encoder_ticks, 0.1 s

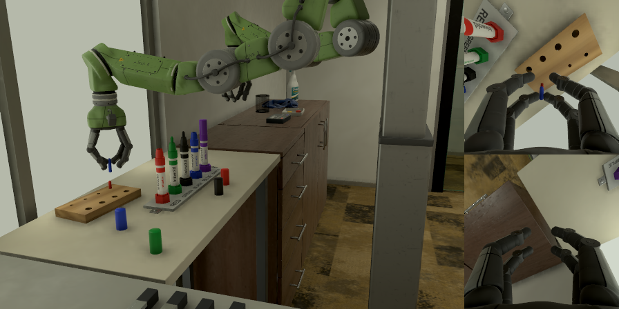R joints 23 -25 91 48 117 151 34, 442 -351 204, 0 -1 -100, 50 87 -1, 31, tips 19 -24 147, 18 24 146, -18 23 147, -18 -23 146. L joints 3 12 48 41 43 -125 -97, 590 228 106, 1 0 -100, 73 69 1, 22, tips 19 19 147, 18 -19 147, -18 -10 144, -18 10 144. Torso joints 788. Base. Camera -64 1125 398, 33 -91 -25, -94 -33 -2
2310,1762,3080,2599,3383,3763,2439,31,19,-24,147,18,24,146,-18,23,147,-18,-23,146,2087,2188,2593,2510,2543,631,949,22,19,19,147,18,-19,147,-18,-10,144,-18,10,144,788,0,0,2048

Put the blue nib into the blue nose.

2310,1762,3080,2600,3383,3763,2439,31,19,-23,146,18,24,147,-18,23,147,-18,-23,147,2030,2077,2724,2543,2606,530,1037,23,19,19,147,18,-19,147,-18,-5,142,-18,5,142,789,0,0,2048
